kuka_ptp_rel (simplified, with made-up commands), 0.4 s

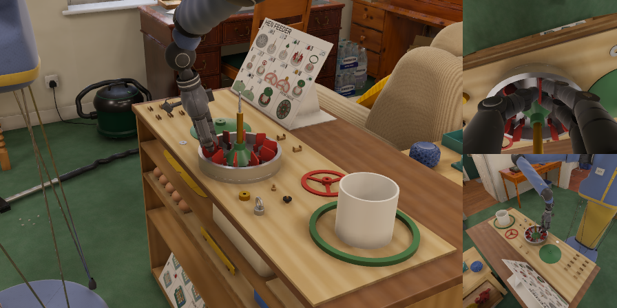R joints 89 49 -119 132 -65 -35 95, 560 -243 78, 26 -1 -97, 29 96 7, 0, tips 0 -11 176, 15 10 178, -15 10 178. Torso joints 792. Base. Camera 66 -1439 706, 38 81 -46, 90 -43 -1

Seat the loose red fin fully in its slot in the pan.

PTP_REL {A1 1.26, A2 0.69, A3 1.03, A4 -3.20, A5 0.45, A6 10.34, A7 -3.14}
SET_torso({t1 1.8})
